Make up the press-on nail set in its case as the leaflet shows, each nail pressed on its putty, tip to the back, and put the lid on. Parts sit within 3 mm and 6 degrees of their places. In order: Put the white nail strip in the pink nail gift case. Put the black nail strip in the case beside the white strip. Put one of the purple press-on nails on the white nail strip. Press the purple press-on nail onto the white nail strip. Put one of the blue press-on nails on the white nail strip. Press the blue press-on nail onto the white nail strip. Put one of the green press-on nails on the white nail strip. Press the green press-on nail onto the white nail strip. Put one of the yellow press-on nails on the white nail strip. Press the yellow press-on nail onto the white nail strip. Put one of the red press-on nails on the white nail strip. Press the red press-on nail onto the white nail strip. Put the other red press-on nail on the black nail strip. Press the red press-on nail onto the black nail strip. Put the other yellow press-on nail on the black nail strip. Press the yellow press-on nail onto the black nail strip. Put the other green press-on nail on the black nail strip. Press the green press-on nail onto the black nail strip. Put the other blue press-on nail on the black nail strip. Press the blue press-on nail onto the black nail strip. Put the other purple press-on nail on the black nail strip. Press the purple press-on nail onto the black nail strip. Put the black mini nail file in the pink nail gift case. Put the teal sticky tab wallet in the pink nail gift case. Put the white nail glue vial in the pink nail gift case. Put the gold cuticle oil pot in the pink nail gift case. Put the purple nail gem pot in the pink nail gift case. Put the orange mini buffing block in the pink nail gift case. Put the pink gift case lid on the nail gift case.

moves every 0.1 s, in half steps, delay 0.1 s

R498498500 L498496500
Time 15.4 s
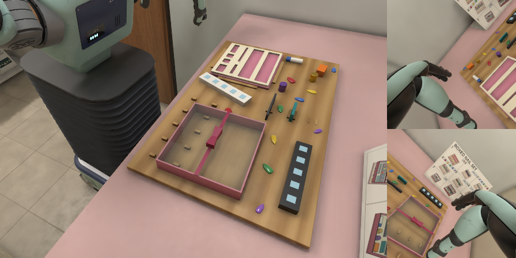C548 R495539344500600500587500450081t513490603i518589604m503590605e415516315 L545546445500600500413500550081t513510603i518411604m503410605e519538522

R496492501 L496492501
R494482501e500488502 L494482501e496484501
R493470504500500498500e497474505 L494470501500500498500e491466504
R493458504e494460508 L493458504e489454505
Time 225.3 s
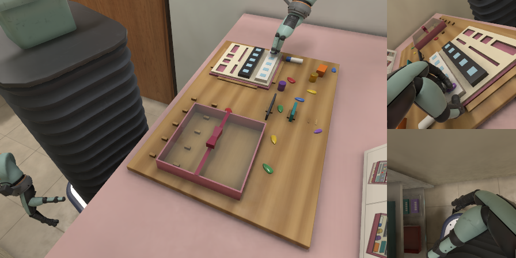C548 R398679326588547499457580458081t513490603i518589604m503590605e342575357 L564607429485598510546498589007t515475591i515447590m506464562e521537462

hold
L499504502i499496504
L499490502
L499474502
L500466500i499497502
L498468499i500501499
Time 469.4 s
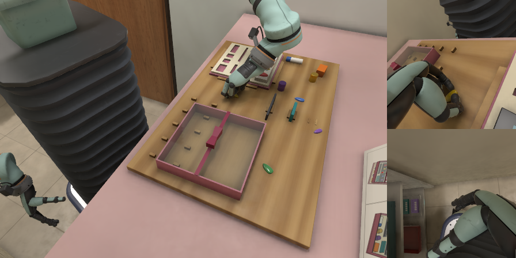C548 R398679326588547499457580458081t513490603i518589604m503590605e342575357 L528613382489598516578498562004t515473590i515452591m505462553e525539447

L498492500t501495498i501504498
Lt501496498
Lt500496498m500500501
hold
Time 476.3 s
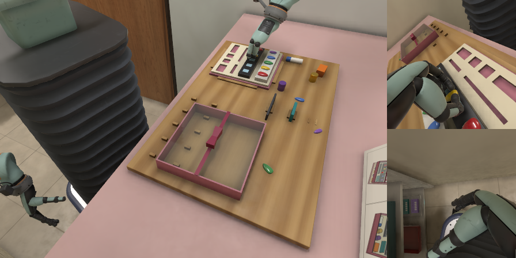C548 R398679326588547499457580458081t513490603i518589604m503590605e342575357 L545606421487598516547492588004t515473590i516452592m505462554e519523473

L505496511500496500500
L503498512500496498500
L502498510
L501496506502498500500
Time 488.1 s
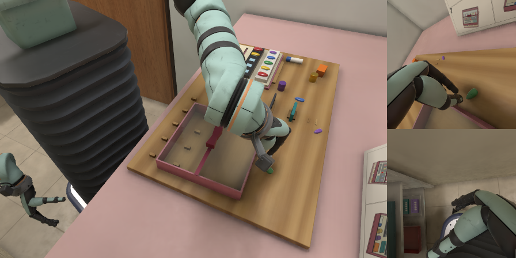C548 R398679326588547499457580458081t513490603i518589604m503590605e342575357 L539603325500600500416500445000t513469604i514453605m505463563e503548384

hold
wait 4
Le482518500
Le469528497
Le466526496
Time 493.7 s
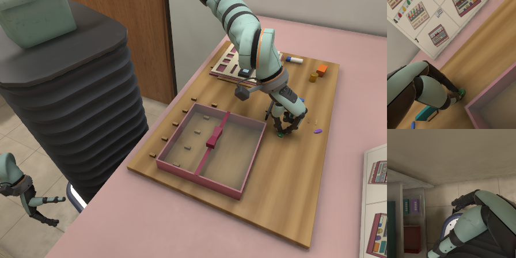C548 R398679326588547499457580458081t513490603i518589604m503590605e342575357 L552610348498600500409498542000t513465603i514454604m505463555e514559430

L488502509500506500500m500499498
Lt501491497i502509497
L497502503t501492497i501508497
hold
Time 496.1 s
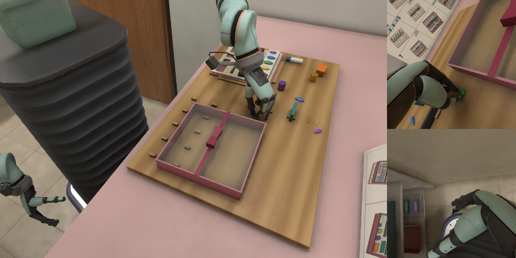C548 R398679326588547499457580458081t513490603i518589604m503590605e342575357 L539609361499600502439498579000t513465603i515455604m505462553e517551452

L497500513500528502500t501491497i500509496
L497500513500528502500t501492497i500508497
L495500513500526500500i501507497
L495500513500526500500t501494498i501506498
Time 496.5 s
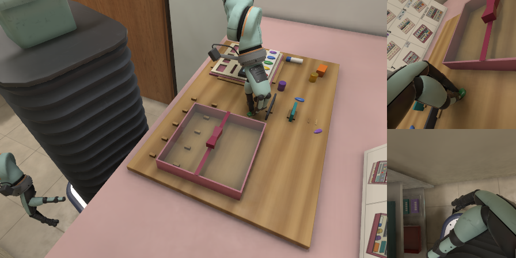C548 R398679326588547499457580458081t513490603i518589604m503590605e342575357 L538609364500600502459498591000t513465603i514455604m505462553e519546455

L495500513500528500500t501495498i501505498
L495500513500528500500
L493500514500528502500t501496499i501504499
L493500514500528502500
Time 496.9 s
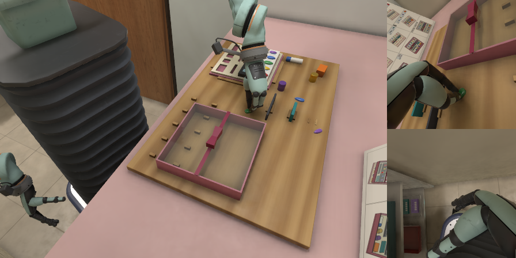C548 R398679326588547499457580458081t513490603i518589604m503590605e342575357 L537609367500600502476498597000t513465603i514455604m505462553e521541457

L495500513502526500500i501505498
L493502514502526500500t500497499i500503499
L491502514500528502500
L493500512500528502500t500498499i500502499m500500501
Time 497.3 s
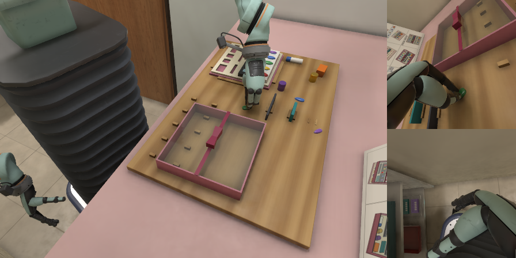C548 R398679326588547499457580458081t513490603i518589604m503590605e342575357 L536609370501600502496498600000t513465603i514455604m505462553e523536457

L493500514500528500500
L493500514500528500500t500499500i500501500m500501502
L493500512502528500500t501497499i501503499
L493500512502528501500
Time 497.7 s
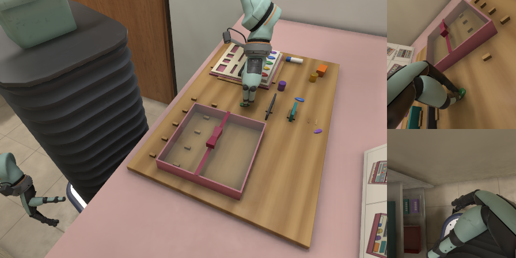C548 R398679326588547499457580458081t513490603i518589604m503590605e342575357 L535609372501600502517498599000t513465603i514454604m506463554e524535458

L491500512500526502500
L491500512500526500500
L493500514500528500500
L493500514502528500500
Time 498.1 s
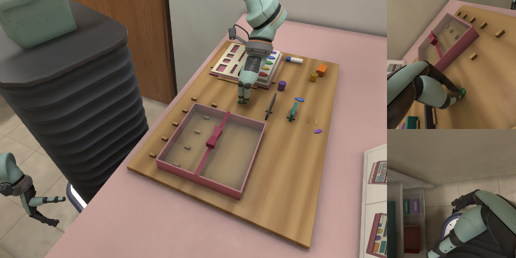C548 R398679326588547499457580458081t513490603i518589604m503590605e342575357 L533609375501600502536498593000t513465603i514455604m506463555e523535458

L491500512502528500500
L493500512500528502500
L493500514500528502500
L493500514502528500500
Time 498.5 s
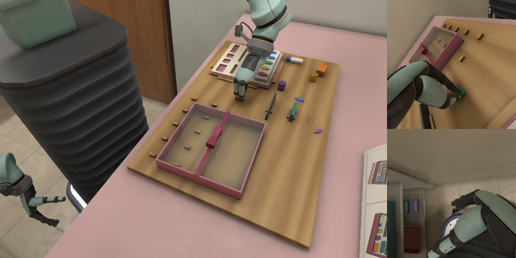C548 R398679326588547499457580458081t513490603i518589604m503590605e342575357 L532609378501600501555498584000t513465603i514455604m506463555e523536457

L493500512502526500500
L491502512500526500500
L491502512500528500500
L493500514502526500500
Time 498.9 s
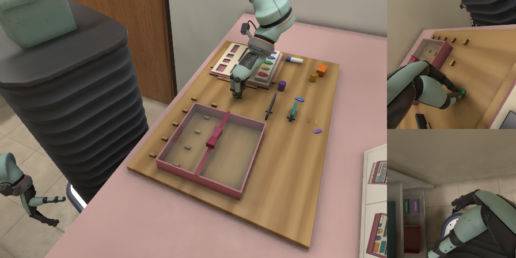C548 R398679326588547499457580458081t513490603i518589604m503590605e342575357 L531609380502600501570498571000t513465603i514455604m506463555e524537456

L493500512502524500500m500500501
L494502510502520500500
L496500507500514502500t500496499i500504499
L497496505500508502500t500497499i500502499m500500499
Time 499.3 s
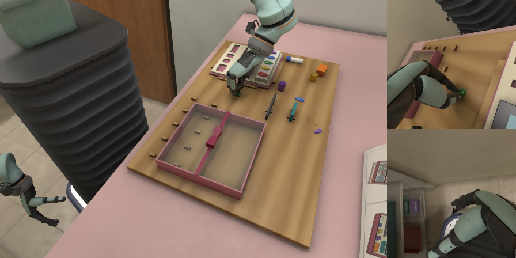C548 R398679326588547499457580458081t513490603i518589604m503590605e342575357 L530609382503600501581497559000t513465603i514455604m506463556e524537455

L499490502t500496499i500503499
L500478498t501495498i501504498
L503468493t500504501i499497501m500500504
L507470486
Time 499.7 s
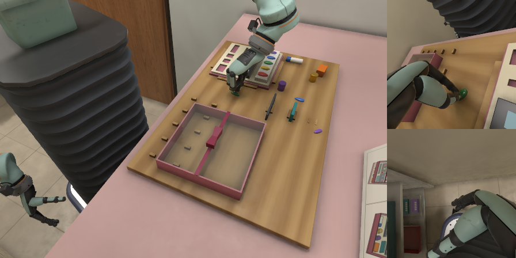C548 R398679326588547499457580458081t513490603i518589604m503590605e342575357 L530607383502600501582498557000t513464603i514455604m506463555e525535455

L507480486
L502490491i500499501m500500502
Lm500500502
hold
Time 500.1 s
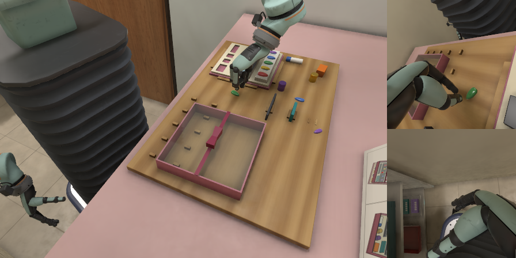C548 R398679326588547499457580458081t513490603i518589604m503590605e342575357 L531603380502600501582498557000t513468604i513452606m506463560e526534453

Lm500500502
Lt500507502i499492502
Lt499520503i498478502
Lt500532501i499467499m500500501
Lt501533498i500474498
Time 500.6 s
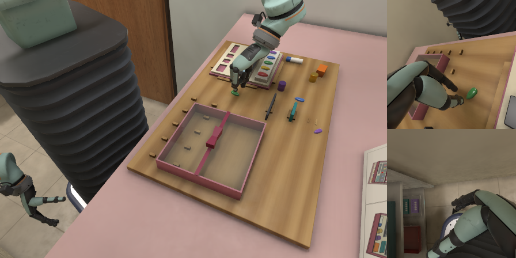C548 R398679326588547499457580458081t513490603i518589604m503590605e342575357 L531603380502600501582498557017t512481607i512438608m506463562e526534453

Lt501524496i501479496
hold
Lt500506498
hold
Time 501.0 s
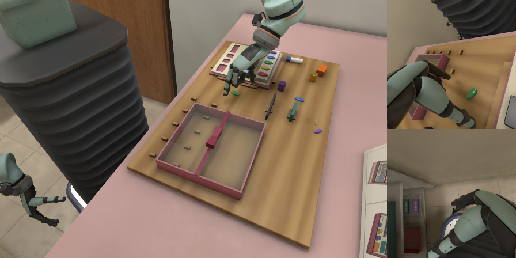C548 R398679326588547499457580458081t513490603i518589604m503590605e342575357 L531603380502600501582498557059t513509604i513412604m506463562e526534453

hold
L498500500505496505500t500493501i500503501
L499504502510492510500t500489497i500509500
L499508502515490511500t500485491i500511496
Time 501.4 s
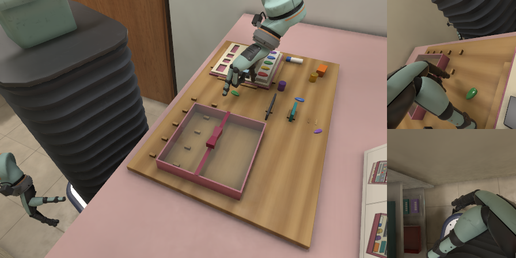C548 R398679326588547499457580458081t513490603i518589604m503590605e342575357 L531604381499600504581499559056t513506604i513413604m506463562e526534452

L499508502515490513500t500487487i500512490
L499506502513492513500t500489489i500511487
L499504502510494510500t500489494i500510491
Lt501489498i501510496
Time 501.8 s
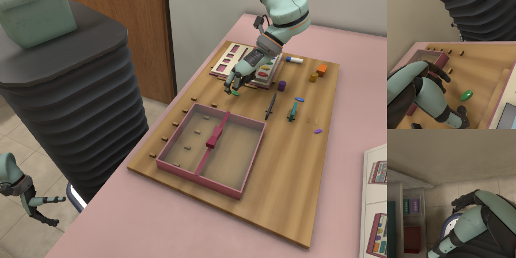C548 R398679326588547499457580458081t513490603i518589604m503590605e342575357 L531606382488598515577500564028t513488591i513432592m506463562e527535448

L498498500t501490499i501510499
Lt500499500i500501499
Lt499500500i500502499m500500499
L498498500t500502500i501504500m499500500
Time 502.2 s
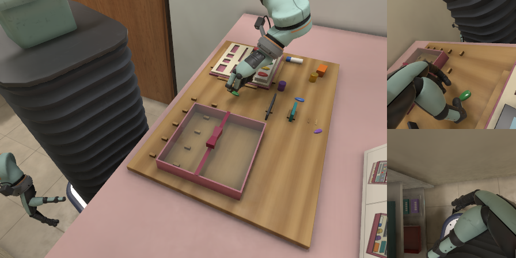C548 R398679326588547499457580458081t513490603i518589604m503590605e342575357 L531606382488598515576500565018t514481591i514438591m506463562e527536448

Lt500499500i500504501
Lt501497500i500504501m500500501
Lt500497499i500502499m501500500
Lt500499500i500501500
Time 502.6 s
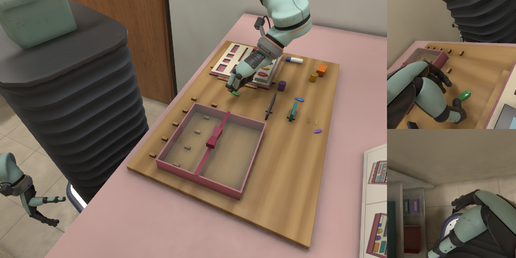C548 R398679326588547499457580458081t513490603i518589604m503590605e342575357 L531607382488598515576500565014t514480591i514443592m505463562e527536448

Li500502500
Lt501497499i501505498m500500499
Lt501500500i500501500m499500500
Lt500499500i499498500
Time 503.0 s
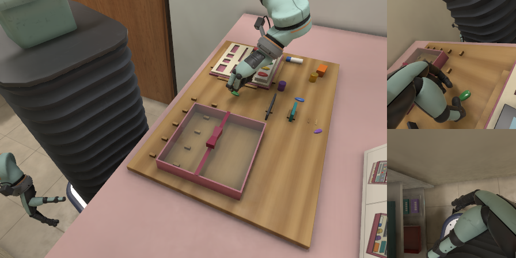C548 R398679326588547499457580458081t513490603i518589604m503590605e342575357 L531607382488598515576500565010t514478590i515446590m505463562e527536448

L498496500i500497501
hold
hold
L493506506500498500500
L488514511500496498500
